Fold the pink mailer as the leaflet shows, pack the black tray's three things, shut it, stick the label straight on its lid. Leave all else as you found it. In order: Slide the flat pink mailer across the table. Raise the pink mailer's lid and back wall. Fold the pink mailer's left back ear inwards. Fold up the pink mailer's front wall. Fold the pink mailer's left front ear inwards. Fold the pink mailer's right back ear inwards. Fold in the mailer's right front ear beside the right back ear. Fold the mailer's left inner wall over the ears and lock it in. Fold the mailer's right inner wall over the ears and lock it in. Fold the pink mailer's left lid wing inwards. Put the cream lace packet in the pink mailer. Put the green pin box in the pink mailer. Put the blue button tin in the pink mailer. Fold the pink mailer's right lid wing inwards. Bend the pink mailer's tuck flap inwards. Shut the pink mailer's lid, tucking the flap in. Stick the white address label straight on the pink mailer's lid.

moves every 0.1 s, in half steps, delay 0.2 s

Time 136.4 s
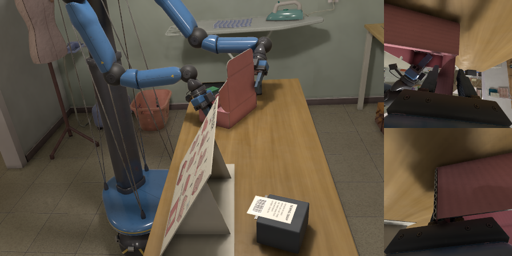C529 R506688596541585468560501580013e403635625 L546665625463557427587493451051e494623695

hold
hold
L503502500
L506502506
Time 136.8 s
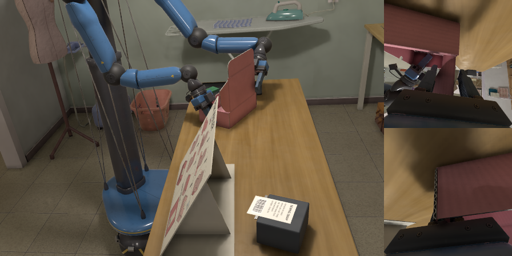C529 R506688596542585468559501580013e403635625 L546665625463557426587493451052e494623695

L510500513
L516498530
R497526497497500500517 L524496546503500500500
R497524497 L530494561507498496500
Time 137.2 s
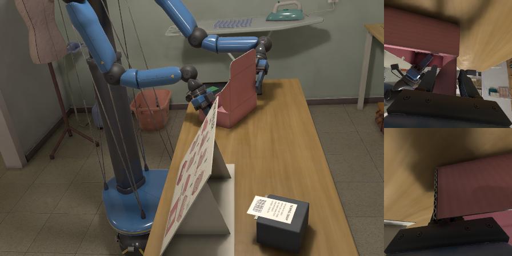C529 R506688596541585468560501580013e403635625 L548664629463557426587493451052e494624696

R496520499 L532490570514494491500
R496514499 L522490575525488486500
R497506500500498500500 L512488573535484479500
R499492499501498501500 L505490575541482476500
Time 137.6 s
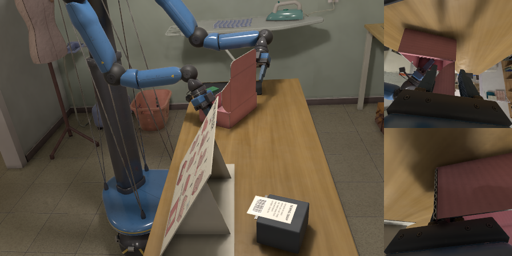C529 R506688596541585468560501580020e403635625 L553662642469564430588492453052e494624700

R499474499503500503500 L503494579544482473514
R499450499509500508500 L503500585545484471500
R497434500511500514500 L502506589545486471500
R494430497513494515500 L502514592537482480500
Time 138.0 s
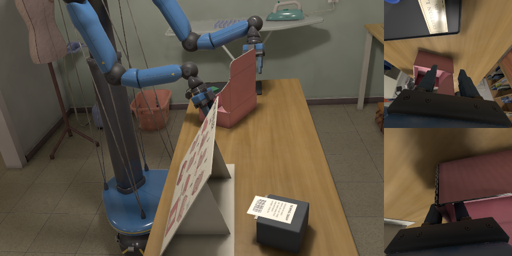C529 R506682596537588472559500581030e405635624 L554661662494589455592487463052e482631704

R490436493511484511522 L501524591524478490500
R481452485503472497500 L499534589510476501500
R476466479496462484500 L496538583497476509500
R472476475493454476500 L495530562494480509500
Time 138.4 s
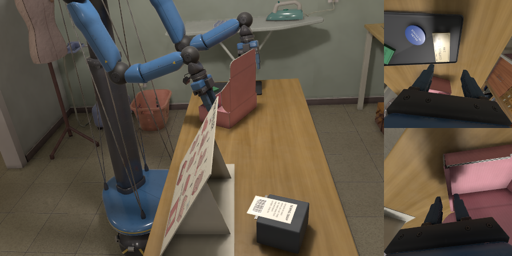C529 R503669594535592482549498587030e407634622 L554665682507596473596486476066e474634708

R470480473491450472500 L495518537496488504500
R469484475490450470500 L496510518497494503500
R469484475487450470500 L499506507
R470482476487452470500 L500504503501498501500
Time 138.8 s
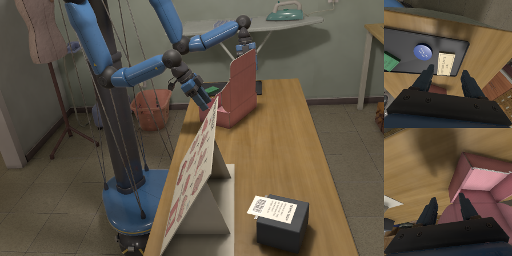C529 R497664589557582494513498599052e393637622 L553670692506595470599489487066e472635711

R473484479490456473500 L501502501
R479488485493466482500 L500500500500500500500
R486492492496478487500
R493496496497488494500 L500500500
